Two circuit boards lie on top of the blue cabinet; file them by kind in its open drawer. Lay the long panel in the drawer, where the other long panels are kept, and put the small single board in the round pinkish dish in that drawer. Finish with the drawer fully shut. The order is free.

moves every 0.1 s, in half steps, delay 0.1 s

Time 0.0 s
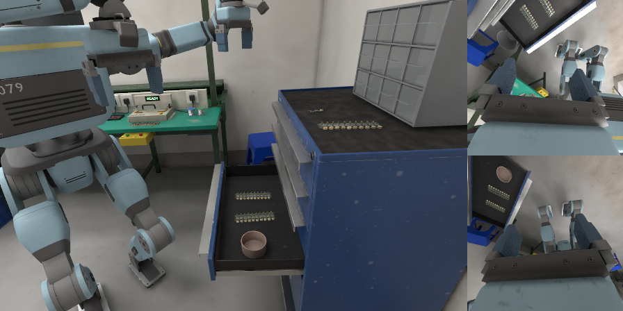C527 R449524364500600500428500431094e364493314 L500512459500600500428500431094e481496553

hold
L508504497500498500500
L519510489500496500496
L537520479500490500500e514498482
L562532467500484500492e522500471
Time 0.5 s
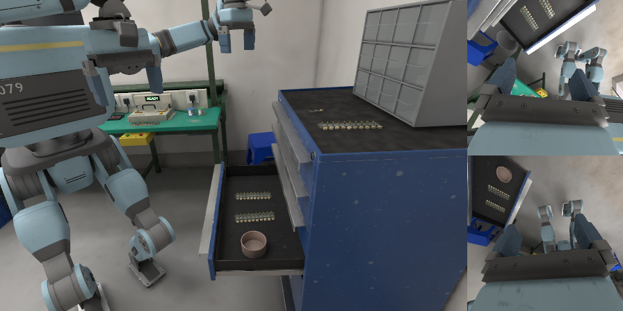C527 R449524365500600500428500431094e364493314 L504514457500600500430500428090e482495550

L583544458500478500500e526488458
L596550450500474500496e527474450
L599552446500474500500e529466437
L601554445500474498496e533478431
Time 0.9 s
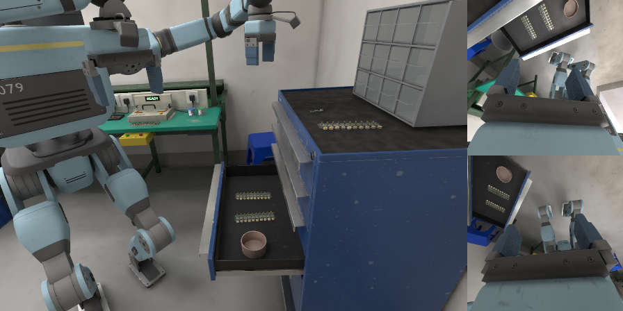C527 R449524365500600500428500431094e364493314 L524525446499600501444500417082e489490539

L603554445500472498500e534488425
L605556445498472498496e533488417
L605554445498472498500e530486409
L603552445500472498496
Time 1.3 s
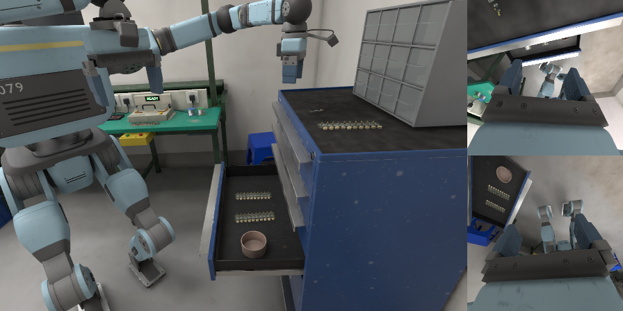C527 R449524365500600500428500431094e364493314 L549539433499600500466500406070e496487520

L603552445500474498500
L604552447500474498500
L597550454500474498500
L583546462499478496500e512528399
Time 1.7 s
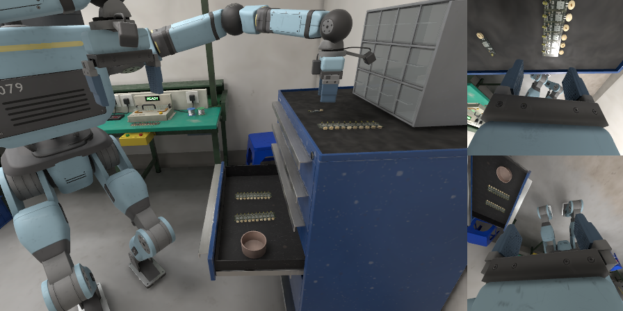C527 R449524364500600500428500431094e364493314 L571550422499600501484500401070e502491496

L565536475499484496500e505526421
L543522488500490498500e501520447
L524510497
L510502501500498498500
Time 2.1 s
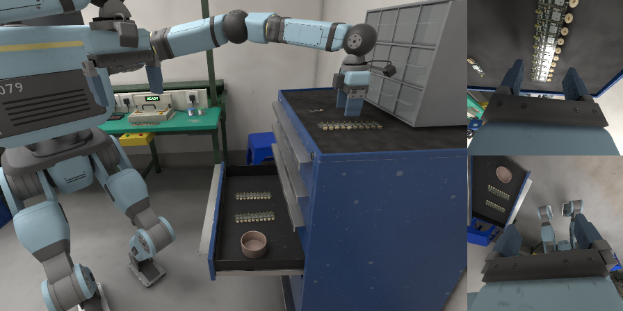C527 R449524364500600500428500431094e364493314 L579555419499600500491500400070e502496483

L502498500
hold
hold
hold
L504508499
